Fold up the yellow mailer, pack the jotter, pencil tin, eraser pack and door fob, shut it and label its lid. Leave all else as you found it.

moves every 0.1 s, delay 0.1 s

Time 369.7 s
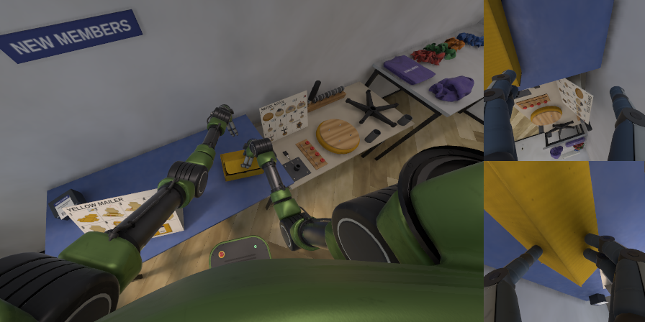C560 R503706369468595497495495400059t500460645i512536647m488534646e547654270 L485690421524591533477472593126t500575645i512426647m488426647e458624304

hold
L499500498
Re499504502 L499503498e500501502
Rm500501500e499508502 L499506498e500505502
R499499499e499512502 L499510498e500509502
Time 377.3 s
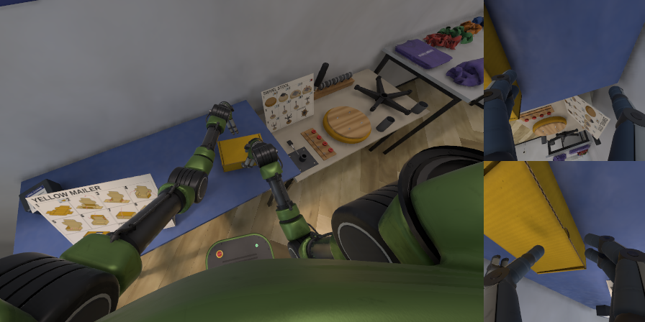C560 R504682361465592519483513402048t500467645i512532647m488532646e551655256 L484681418524592532477473594119t500568646i512433647m488433647e456630298

R477465516492532530500t500504499i500496499m500497499 L449455463497490500500t500489500i500511500m500511500
R476464517492533531500t500503500i500496500m500496500 L449454461497490500500t500497500i500501500m500502500
R476464517492534531500t500503500i500496500m500497500 L449455460498491500500i500500499
R477464517492534531500t500506499i500495499m500495499 L450455459499492500500t500499500i500499500m500499500
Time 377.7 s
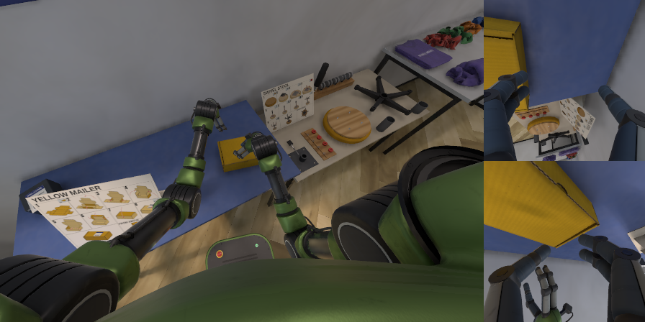C560 R496669367443577528446491416036t500473645i512526647m488526646e549655263 L466666406519593532466476591099t500558646i512442647m488442647e450639287

R477464517493534531500t500499500i500499500m500501500 L450456459499492499500t500494500i500504500m500505500
R476464516493533531500t500503500i500497500m500497500 L450457458499492499500t500497500i500505500m500504500
R476464516493534531500t500499501i500501501m500501501 L449457458499492499500t500501500i500500499m500499500
R475464516493534531500t500504500i500497500m500498500 L450457457500493500500t500495500i500503500m500503500
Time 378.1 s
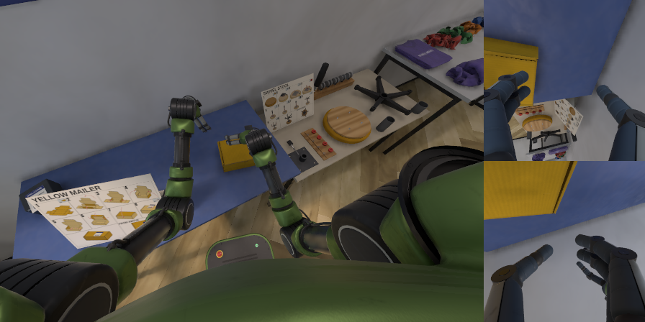C560 R487656374433556549427459446031t500476645i512523646m488524646e546655268 L448650391517593534456477587094t500555646i512445647m488445647e444644281

R476464516494534531500t500499500i500501500m500500501 L450457457500493500500t500499500i500501500m500500499
R476464515495534531500t500499500 L451457456500494500500t500495500i500505501m500504500
R476464515495534530500 L451457456500494500500t500502500i500501500m500501500
R476463515495535530500 L452457456501494501500
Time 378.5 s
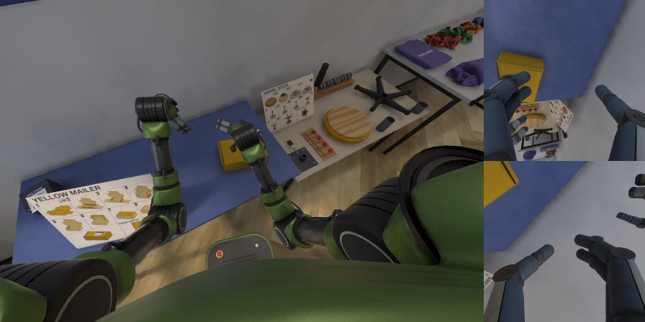C560 R478643380441536573433428481031t500476645i512523647m488524647e539653275 L431635376515592535449476583089t500552646i512447647m488446647e438645278

R475463515495535529500 L452457456501493501500i500499500
R476464514496536529500 L452457456502493502500i500499500
R476464513497536529500 L452457456502493502500
R476464513498537529500 L464467466
